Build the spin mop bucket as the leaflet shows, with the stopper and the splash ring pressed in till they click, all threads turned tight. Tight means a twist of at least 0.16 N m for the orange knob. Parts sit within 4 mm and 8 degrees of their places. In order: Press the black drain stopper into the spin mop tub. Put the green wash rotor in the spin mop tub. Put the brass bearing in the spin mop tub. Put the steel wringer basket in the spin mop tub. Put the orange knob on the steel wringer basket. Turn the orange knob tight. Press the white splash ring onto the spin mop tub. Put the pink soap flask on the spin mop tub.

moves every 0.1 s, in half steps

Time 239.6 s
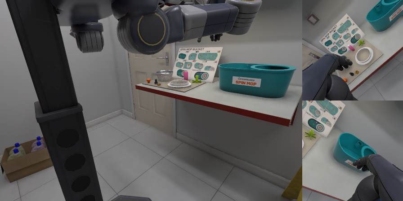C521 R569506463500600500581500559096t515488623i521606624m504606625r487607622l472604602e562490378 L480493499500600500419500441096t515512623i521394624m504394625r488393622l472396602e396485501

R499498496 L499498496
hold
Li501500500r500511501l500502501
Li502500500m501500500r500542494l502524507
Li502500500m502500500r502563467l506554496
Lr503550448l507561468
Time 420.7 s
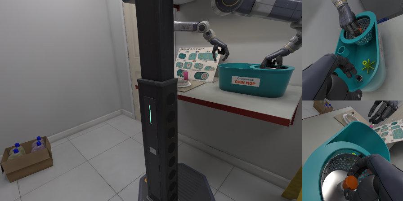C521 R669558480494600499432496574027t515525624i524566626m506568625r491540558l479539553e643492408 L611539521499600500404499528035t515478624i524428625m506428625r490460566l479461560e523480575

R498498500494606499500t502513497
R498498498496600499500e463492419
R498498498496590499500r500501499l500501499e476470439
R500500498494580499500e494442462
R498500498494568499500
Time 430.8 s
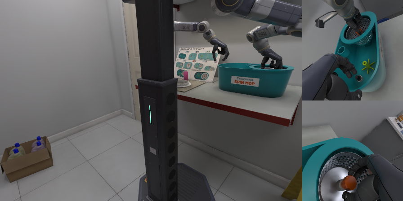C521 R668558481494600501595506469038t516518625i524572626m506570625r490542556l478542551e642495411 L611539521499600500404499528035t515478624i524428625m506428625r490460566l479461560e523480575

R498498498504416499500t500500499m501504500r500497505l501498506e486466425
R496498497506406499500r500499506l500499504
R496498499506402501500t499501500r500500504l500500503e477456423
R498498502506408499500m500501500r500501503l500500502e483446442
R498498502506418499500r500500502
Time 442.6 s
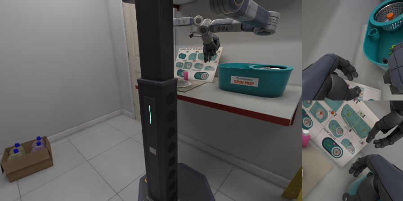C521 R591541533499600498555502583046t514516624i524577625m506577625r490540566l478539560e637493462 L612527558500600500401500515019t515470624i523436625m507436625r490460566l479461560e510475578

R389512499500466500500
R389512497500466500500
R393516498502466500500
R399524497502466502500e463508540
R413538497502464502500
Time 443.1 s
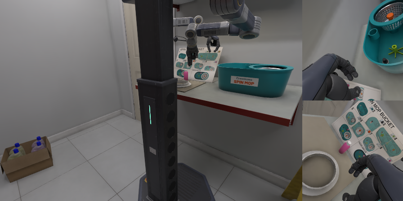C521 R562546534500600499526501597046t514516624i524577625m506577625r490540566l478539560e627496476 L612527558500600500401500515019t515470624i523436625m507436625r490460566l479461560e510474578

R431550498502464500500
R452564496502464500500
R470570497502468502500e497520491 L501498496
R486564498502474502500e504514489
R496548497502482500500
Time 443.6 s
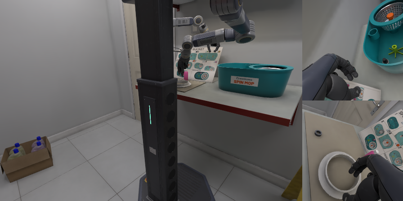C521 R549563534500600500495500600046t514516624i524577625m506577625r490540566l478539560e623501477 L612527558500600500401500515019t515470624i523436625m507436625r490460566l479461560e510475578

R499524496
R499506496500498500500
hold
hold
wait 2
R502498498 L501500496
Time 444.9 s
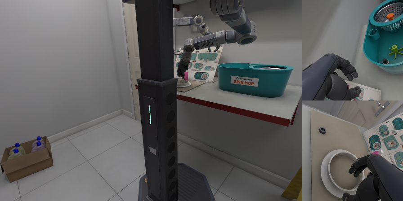C521 R550566533500600500491500600046t514516624i524577625m506577625r490540566l478539560e624502475 L613527558500600500401500515019t515470624i523436625m507436625r490460566l479461560e510475578

R503536492500498500500
R503552492i500496500m500495500e498520486
R501554494502498500500t500503500i500496500m500495500e494520489
R501546496t500503500i500496500m500495500
R500536498t500503500i500496500m500495500
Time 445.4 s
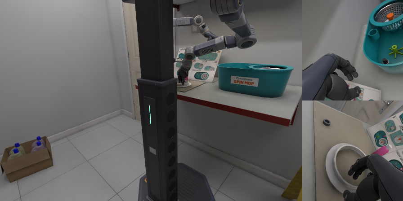C521 R551578533500600500490500599032t515522624i524570625m506568625r490540566l478539560e622507472 L613527558500600500401500515019t515470624i523436625m507436625r490460566l479461560e510474578

R498524498t500503500i500496500m500495500
Rt500503500i500496500m500495500
Rt500503500i500496500m500495500
Rt500503500i500496500m500495500
Rt500503500i500496500m500495500
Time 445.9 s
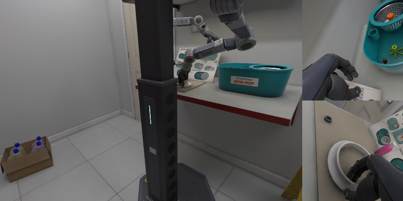C521 R550582533500600500490500599021t515526624i524564625m506561625r490540566l478539560e622509472 L613527558500600500401500515019t515470624i523436625m507436625r490460566l479461560e510474578

Rt500504500i500496500m500495500
Ri500496500m500495500
Rt500504500i500496500m500495500
Rt500504500i500496500m500495500
Rt500504500i500496500m500496500
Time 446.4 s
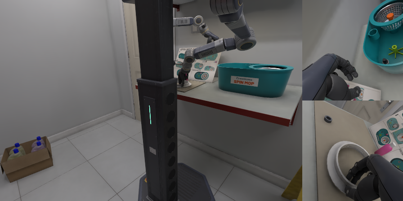C521 R550581533500600500490500599009t515532624i524558625m506553626r490540566l478539560e622509472 L613527558500600500401500515019t515470624i523436625m507436625r490460566l479461560e510474578

Rt500504500i500496500
Rt499504500i500495500
Rt499499500i500495500
Rt500505498i499499499m500496498
Rt501514496i498496498m499492496r500500497l501501498
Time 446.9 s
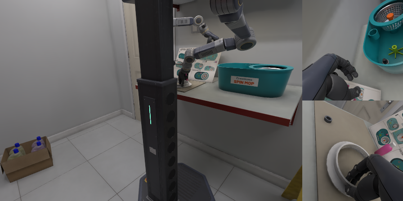C521 R550581533500600500490500599004t515533624i524552625m507551626r490540566l478539560e622509472 L613527558500600500401500515019t515470624i523436625m507436625r490460566l479461560e510474578

Rt503522492i498493496m499489494
Rt503522492i498492496r500500497l501501497
Rt502521492i498491496m498487493r500500497
Rr500500497l500500498 Lt500499500i500501500m500501500
R500478498r500500497l500500498 Lt500495500i500505500m500505500
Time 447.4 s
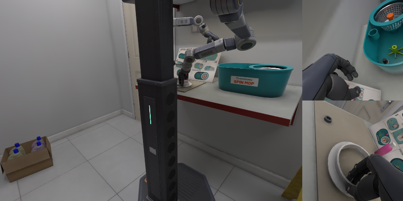C521 R550581533500600500490500599000t515536624i523552624m504550625r490540562l479540556e622509472 L613527558500600500401500515019t515470624i523436625m507436625r490460566l479461560e510474578

R500444498t503522492i498492497m501488494r500500497l500500498e515472509
R500414498502498500500e522454514 Lt500495500i500505500m500505500
R501398496t502522492i498491496r500501497l500501498e522448514 Lt500496500i500505500m500505500
R501392496502498500500e520448512 Lt500496500i500505500m500505500
R503390496502498500500e521446510 Lt500496500i500506500m500505500
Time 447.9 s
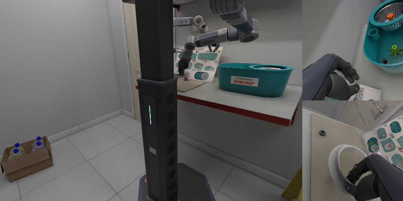C521 R551559533499600502488498599000t517537624i523553625m508550626r490541558l478541553e626498475 L613527558500600500401500515004t515463624i523444626m507444625r490460566l479461560e510475578

R516394499502498500500t500520492m496488493r500501499l500501498e526442500 Lt500496500i500506500m500505500
R536402504502498500500e535440486 Lt500496500m500504500
R560420506504498499500e545448463 Lt500499499m500501499
R582442510504496501500m496487492r499501499e553458438 Lt501490496i499506497m499506497r500500499l500500499
R598466511e554472422 Lt503478491i497511495m499511494r500500497l500500498
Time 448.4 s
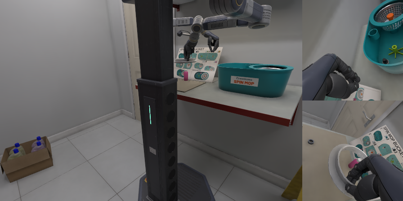C521 R563536534499600504486496599000t516537624i524552625m508550626r490542556l478542551e637484468 L612527558500600500401500515000t515459624i524450625m506449625r490460566l479461559e510475578

R606486510504498501500e544482418 Lt503478491m499511495l501500497
R605498502e539486415 Lt501488496i498505498m499506498r500500497l501499497
R605500490504498501500e534484408 Lt500498499i500501500m498501500r500500497
R602500475e529482403 Lt500499499i500501500m498500500r500500497l501500498
R600500462502498498500 Li500501499r500499497l500500498
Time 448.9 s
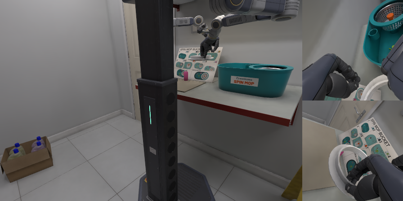C521 R592534534498600507484493599000t516537624i523553625m507550626r490542556l478542551e647479443 L613527558500600500401500515000t515458624i524450626m506450625r490460561l479460555e510475578

R592500447502498498500 Lr500499499l500499498
R586500436504498501500e505486387 Ll500499499
R581500431 Ll500499500
R578500426502498500500 Ll500500501
R578500426 L513498482500498500500i499502500
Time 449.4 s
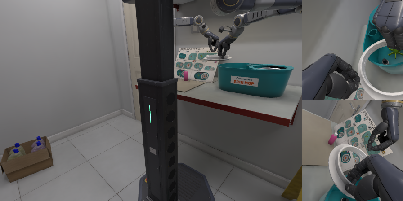C521 R616535517498600509483491598000t516537624i523553625m507550626r490542556l478542551e647476413 L613527558500600500401500515000t515458623i524450625m506450625r490459560l479459554e510475578

R578500426502498500500e470504402 L538498458r499500501
R578500426t499520492i498492497r500501500e466512415 L560500435500496500500m500501499
R578502424502498500500e460526422 L570500423500494500500i499502499
R580502424e459530430 L575500419500494498500t501497499
R578498426502496498500e461528445 L575498419500494498500
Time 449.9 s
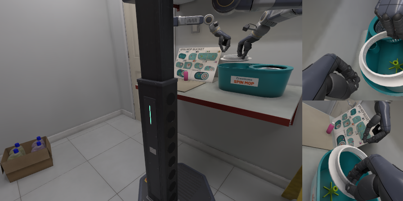C521 R638535497497599511482489598000t516537624i523553625m507550626r490543556l478542551e637480389 L629527541500600499401500511000t515458623i524450625m506450625r490459561l479460555e529472573

R575498428e465524455 L573500419500494500500t501497500m500502500
R573500427502498500500e469522466 L573498419500494500500
R575500428502498500500e476518476 L573498419500494498500
R577500428e484512485 L573498419500494498500
R575500430500498500500e491508492 L570500423500494498500
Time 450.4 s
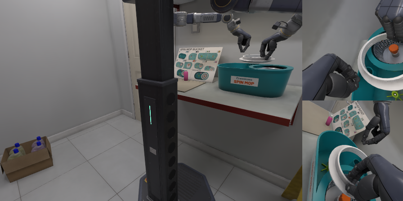C521 R660535477497599513480486597000t516537624i523553625m507550626r490543556l478542551e629486380 L650527519499600499400499506000t515458624i524449625m506450625r490459561l479460555e553471557

R571498431502498500500e496510499 L567498426500494498500
R558498443e500506502 L557498437500496498500
R542500456500498498500e505500505 L541498450500496498500
R522498475 L521498471
R506496491 L506498491
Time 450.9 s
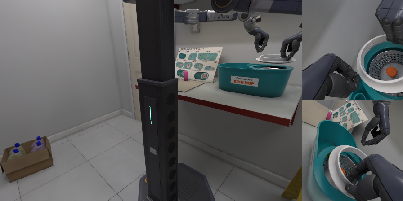C521 R674536462497599515479485597000t516537624i523553625m507550626r490543556l478542551e628487379 L664528504500600500400500502000t515458624i524449625m506450625r490459561l479460555e566471539

hold
hold
hold
R498500500m497486492
hold
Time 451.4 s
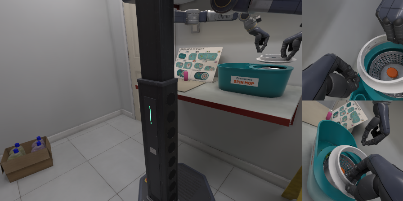C521 R674535463497599514478486597000t516537624i523553625m507550626r490543556l478542551e628487379 L664528504500600500400500502000t515458624i524449625m506450625r490459561l479460555e566472539

L494498501
hold
hold
hold
hold
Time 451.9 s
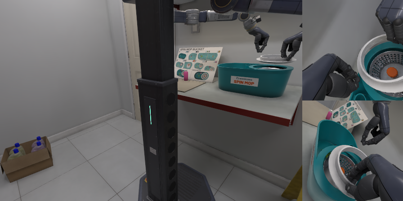C521 R674536463497599514478486597000t516537624i523553625m508550626r490543556l478542551e628487379 L664528504500600500400500502000t515458624i524449625m506450625r490459561l479460555e566471539

R483496505498502502500 L495498507500502500500
R470496509496506501500 L493500515
R470496509496506501500 L494500513500502500500
R474496508498506502500
hold
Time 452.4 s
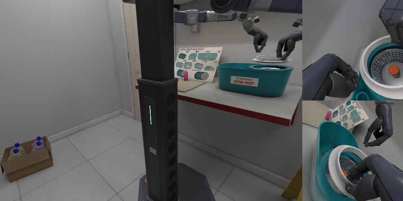C521 R669535465496599511483488598000t516537624i523553625m508550626r490543556l478542551e626486377 L664528506500600500400500503000t515458624i524449625m506450625r490459561l479460555e566472541

R494498501t498520492i499493497m497485491
hold
hold
hold
hold
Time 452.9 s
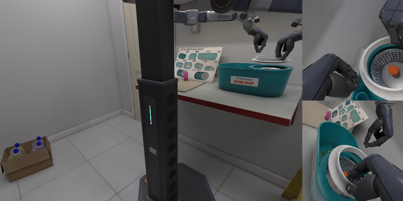C521 R669535465496599511483488598000t515537624i524553625m506550626r490543556l478542551e626486377 L664528506500600500400500503000t515458624i524449625m506450625r490459561l479460555e566472540

R494498501 L494498501
R494498501 L493498503
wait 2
L496498499
hold
R496506499498500498500
